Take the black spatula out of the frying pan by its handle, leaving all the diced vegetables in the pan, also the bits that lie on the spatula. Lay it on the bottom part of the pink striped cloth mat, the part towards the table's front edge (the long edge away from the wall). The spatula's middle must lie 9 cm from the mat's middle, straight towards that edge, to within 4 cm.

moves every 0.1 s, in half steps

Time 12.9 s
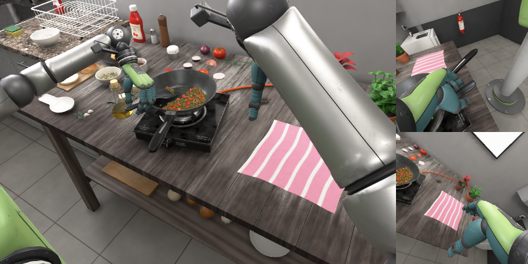C542 R528582362499600499561501579096t515488623i521606624m504606625r487607622l472604602e544565268 L443634430479592466415500553021t515471624i521436625m504436625r488434621l473433610e366607418

hold
hold
hold
hold
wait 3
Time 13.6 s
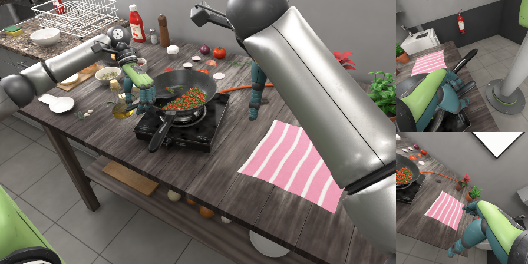C542 R528582362499600499561501579096t515488623i521606624m504606625r487607622l472604602e544565268 L443634430479592466415500553021t515471624i521436625m504436625r488434621l473433610e366607418

hold
hold
hold
hold
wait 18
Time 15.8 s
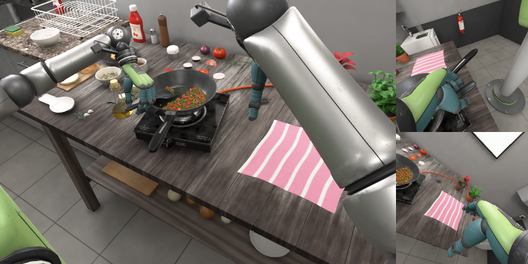C542 R528582362499600499561501579096t515488623i521606624m504606625r487607622l472604602e544565268 L443634430479592466415500553021t515471624i521436625m504436625r488434621l473433610e366607418

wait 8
Lt500498500i500502500m500502500r500502500l500503500
Lt500495500i500505500m500505500r500505500l500506500
hold
Lt499496500i500505500m500505500r500505500l500506500
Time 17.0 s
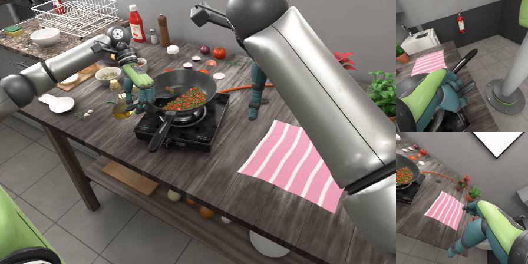C542 R528582362499600499561501579096t515488623i521606624m504606625r487607622l472604602e544565268 L443634430479592466415500553013t516468624i521440625m504440625r488438622l473438610e366607418

Lt499496500i500505500m500505500r500505500l500506500
Lt500496500i500505500m500505500r500505500l500506500
Lt500496500i500505500m500505500r500505500l500506500
Lt500496500i500505500m500505500r500505500
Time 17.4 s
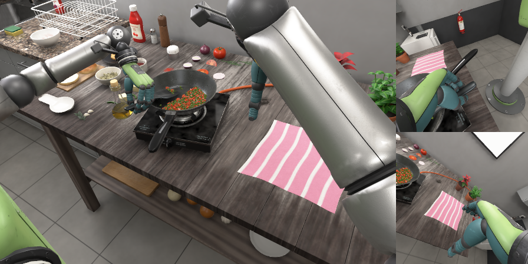C542 R528582362499600499561501579096t515488623i521606624m504606625r487607622l472604602e544565268 L443634430479592466415500553004t515464624i521445626m504445625r488444622l473444610e366607418

Lt500498499i499501499m500500499r500506500l500502499
Lt501493497i499503498m500500499l500502499
Lt502488496i499505497m500500499
Lt501490497
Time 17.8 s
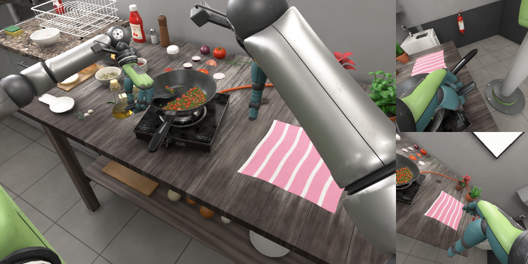C542 R528582362499600499561501579096t515488623i521606624m504606625r487607622l472604602e544565268 L443634430479592466415500553000t515462623i521447625m504447624r487450622l472445610e366607418

Ll501502499
Lt500493498
hold
Lt500494498
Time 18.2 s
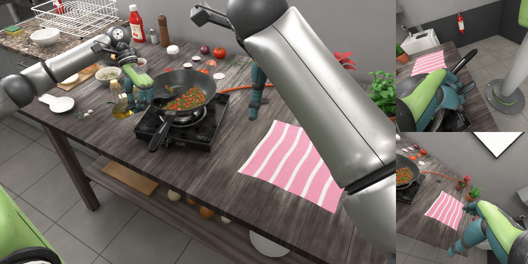C542 R528582362499600499561501579096t515488623i521606624m504606625r487607622l472604602e544565268 L443634430479592466415500553000t515461623i521446625m504448624r488450622l472445609e366607418

hold
hold
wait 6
L500492500
L500482500502500501500
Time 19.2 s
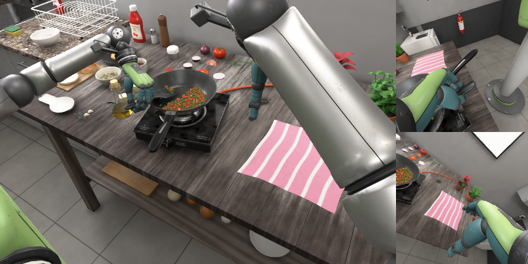C542 R528582362499600499561501579096t515488623i521606624m504606625r487607622l472604602e544565268 L443633430479592466415500553000t515461623i521447624m504448624r488450622l472445609e366607418

L497468505505504507500
L494458513509512518500
L491462522517522533500e553434511
L487474529525530544500e565412508
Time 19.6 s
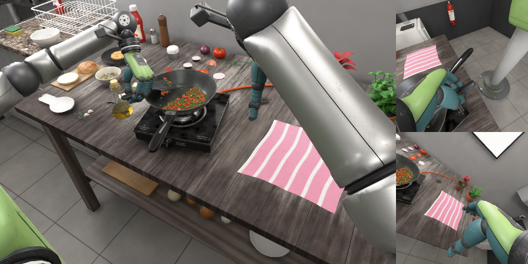C542 R528582362499600499561501579096t515488623i521606624m504606625r487607622l472604602e544565268 L441626434459589478424480561000t515461623i521447624m504448624r488450622l472445609e373599420

L484476532528532547500e566410502
L485480530528532546500e564414494
L486480529528532546500e563408487
L486480529528532546500e564406479
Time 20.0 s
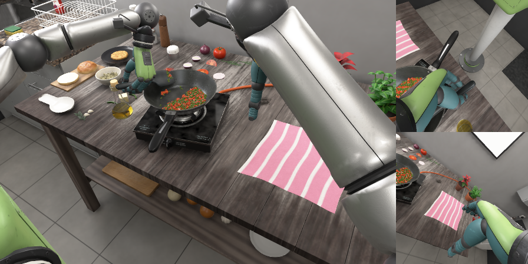C542 R528582362499600499561501579096t515488623i521606624m504606625r487607622l472604602e544565268 L436620442429570508453444569000t515461623i521447624m504448624r488450622l472445609e387579419

L487480529528532546500t499494498i500504499l502502499e564418472
L491478527533536546500e563434469
L496476521536540545500e553450471
L498476517537540546500l501501500e545462473
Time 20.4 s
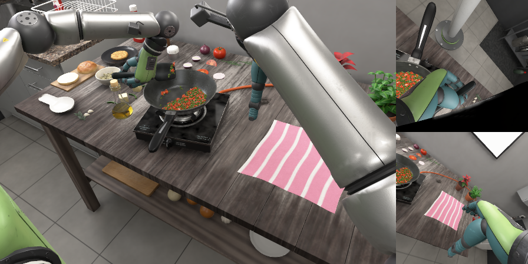C542 R528582362499600499561501579096t515488623i521606624m504606625r487607622l472604602e544565268 L434614448417536543495419559000t515461623i521446625m504448624r488450622l473445609e400564413

L497478519537540546500e538470474
L497478519537540543500
L498480517530536538500
L499488511519524525500
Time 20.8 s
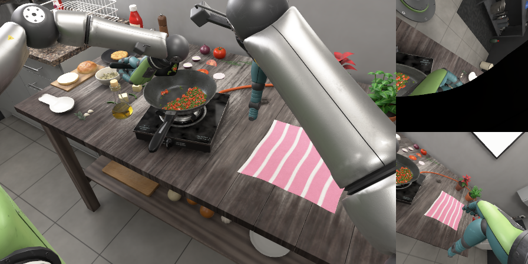C542 R528582362499600499561501579096t515488623i521606624m504606625r487607622l472604602e544565268 L433608453426501567532412536000t514461623i521446625m504448624r488450622l473444610e406559408

L499494506512512513500
hold
hold
hold
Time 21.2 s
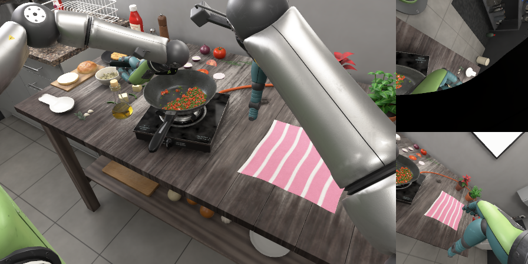C542 R528582362499600499561501579096t515488623i521606624m504606625r487607622l472604602e544565268 L433607454430493571539413530000t514461623i521446625m504448624r488450622l473444610e407559408

hold
hold
hold
hold
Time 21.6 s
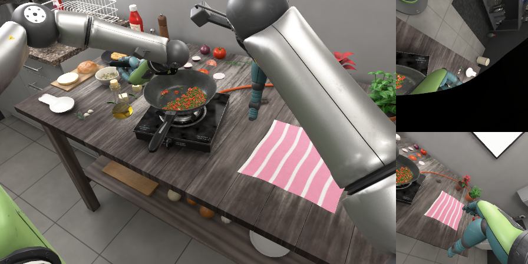C542 R528582362499600499561501579096t515488623i521606624m504606625r487607622l472604602e544565268 L433607454429493571538413530000t514461623i521446625m504448624r488450622l473444610e407559408

hold
L497498479496502503500l500503499e502484492
L497496456495504506500e505470487
L497494447494506508500e505468485
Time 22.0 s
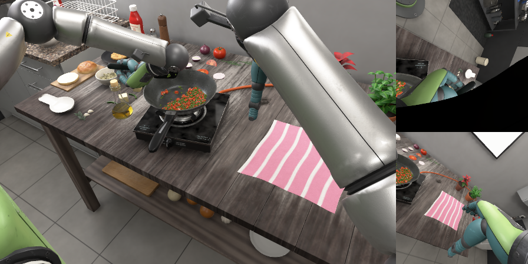C542 R528582362499600499561501579096t515488623i521606624m504606625r487607622l472604602e544565268 L433607448431493572542415531000t514461623i521446625m504448624r488450622l472445609e407555406

L496504451492504507500e507478486
L496554469496502504500e515514496
L498596490e523552507
L500576500
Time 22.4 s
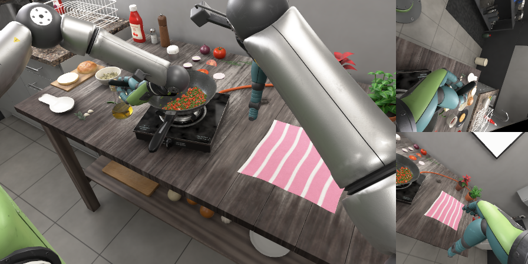C542 R528582362499600499561501579096t515488623i521606624m504606625r487607622l472604602e544565268 L433620443433493574545417533000t515461623i521446625m504448624r488450622l472445609e411558406

L497516501
L487446498
L481410497498500499500
L486482497e487482500
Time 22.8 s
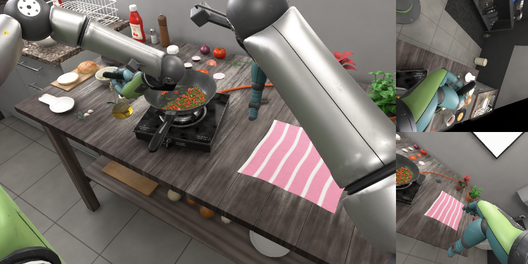C542 R528582362499600500561501579096t515488623i521606624m504606625r487607622l472604602e544565268 L430609442433494574544417533000t514461623i521446625m504448624r488450622l472445609e407554406

L494568499e515536505
L500574500
L500518500
L500446500
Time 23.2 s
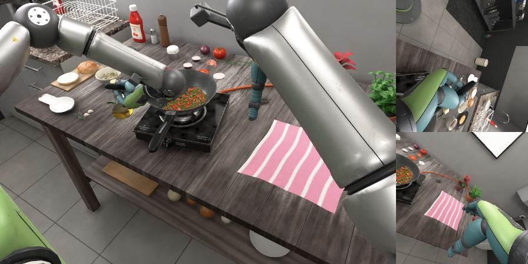C542 R528582362499600499561501579096t515488623i521606624m504606625r487607622l472604602e544565268 L430620442433493574545417533000t515461623i521446625m504448624r488450622l472446609e409559407

L500402500
L500424500t501495499
L500474500
hold
